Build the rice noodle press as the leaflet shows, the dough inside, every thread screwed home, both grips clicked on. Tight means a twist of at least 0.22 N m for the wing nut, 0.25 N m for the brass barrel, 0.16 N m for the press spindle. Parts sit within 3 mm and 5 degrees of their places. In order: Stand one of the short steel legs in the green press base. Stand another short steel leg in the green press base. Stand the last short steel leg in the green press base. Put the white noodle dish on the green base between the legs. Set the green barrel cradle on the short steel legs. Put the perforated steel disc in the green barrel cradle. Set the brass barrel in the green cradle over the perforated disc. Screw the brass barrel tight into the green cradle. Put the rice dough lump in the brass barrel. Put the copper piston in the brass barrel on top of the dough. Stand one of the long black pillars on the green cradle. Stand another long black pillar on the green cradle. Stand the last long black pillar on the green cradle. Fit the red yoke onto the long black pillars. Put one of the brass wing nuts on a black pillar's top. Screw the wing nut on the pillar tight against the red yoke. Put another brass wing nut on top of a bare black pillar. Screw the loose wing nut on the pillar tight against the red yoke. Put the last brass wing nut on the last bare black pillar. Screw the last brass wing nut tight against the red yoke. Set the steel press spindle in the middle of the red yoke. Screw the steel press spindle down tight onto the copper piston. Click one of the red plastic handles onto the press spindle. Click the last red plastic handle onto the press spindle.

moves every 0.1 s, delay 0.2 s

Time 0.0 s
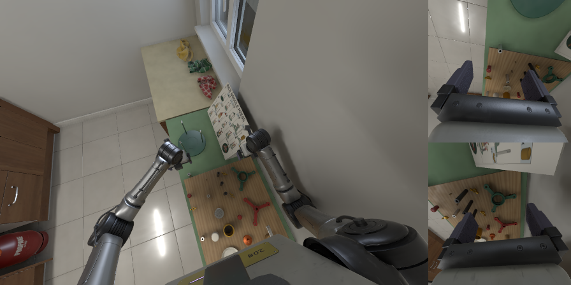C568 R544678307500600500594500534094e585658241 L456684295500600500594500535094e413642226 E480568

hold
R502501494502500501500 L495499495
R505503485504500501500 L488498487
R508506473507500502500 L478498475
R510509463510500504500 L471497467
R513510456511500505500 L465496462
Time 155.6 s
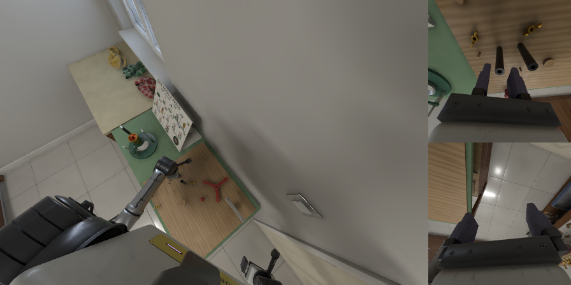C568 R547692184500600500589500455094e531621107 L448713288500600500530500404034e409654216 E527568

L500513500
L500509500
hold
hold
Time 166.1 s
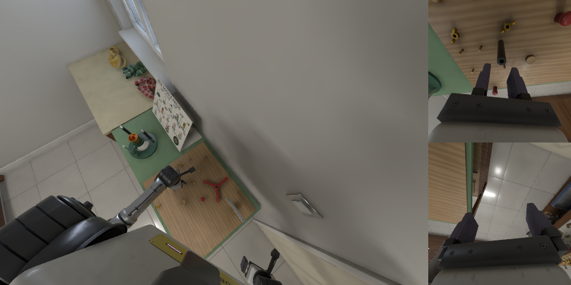C568 R547692184500600500589500455094e531621107 L454708275500600500530500404034e401650214 E527568

L506518501
L501519500
L500517500
L500513500
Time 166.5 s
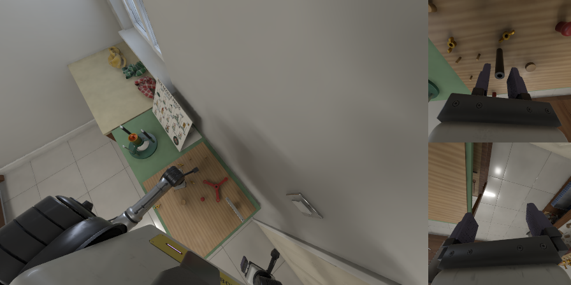C568 R547692184500600500589500455094e531621107 L457715276500600500530500404034e405652215 E527568

L500508500
L500504500
hold
hold
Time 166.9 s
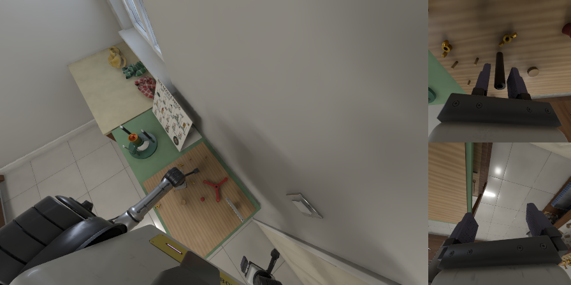C568 R547692184500600500589500455094e531621107 L457720276500600500530500404034e406653216 E527568

L500500500500500500475
hold
hold
hold
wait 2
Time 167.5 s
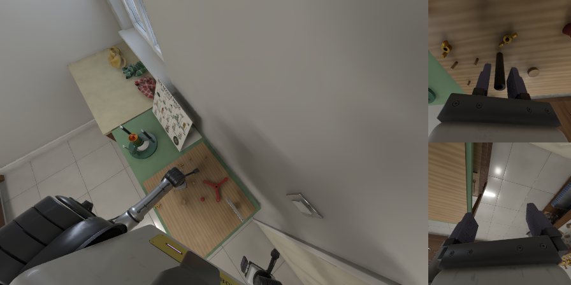C568 R547692184500600500589500455094e531621107 L457720276500600500530500404028e406653216 E527568

hold
hold
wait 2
L500489500
L499476501
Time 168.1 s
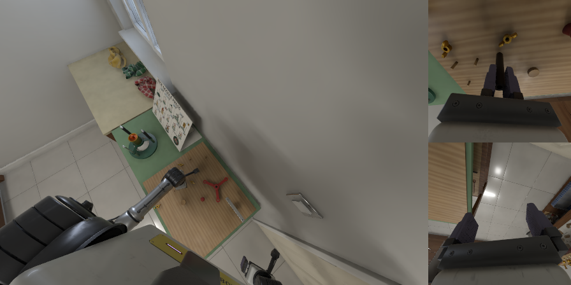C568 R547692184500600500589500455094e531621107 L457720276500600500530500404016e406653216 E527568

L496464503
L490458506e489495498
L477461513
L465468519
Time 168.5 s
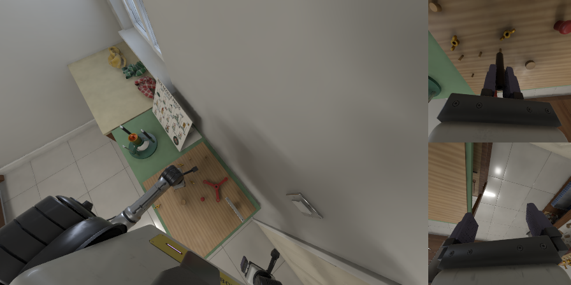C568 R547692184500600500589500455094e531621107 L456709277500600500529500404016e403651216 E527568

L458474524
L456478524
L456480524e473486511
L456480525e475486511
